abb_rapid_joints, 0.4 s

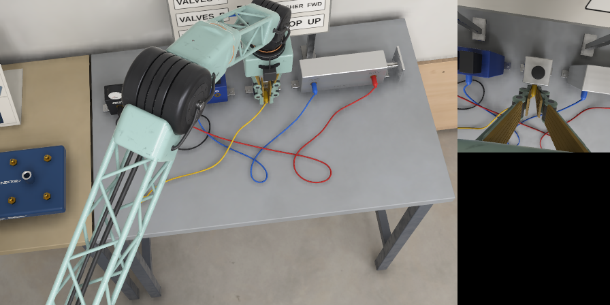R joints 34 55 75 0 50 -34, 816 -528 913, -1 0 -100, 0 -100 0, 12. Torso joints 161. Camera -58 -397 2426, 43 -1 -90, -11 -99 -4
MoveAbsJ [33.8,55.5,74.7,-0.1,50.3,-33.8], vmax, fine, tool0;
g_MoveTo 12.0;
Set_torso [160.7];

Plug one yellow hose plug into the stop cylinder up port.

MoveAbsJ [33.4,56.3,72.7,0.1,51.0,-33.6], vmax, fine, tool0;
g_MoveTo 0.3;
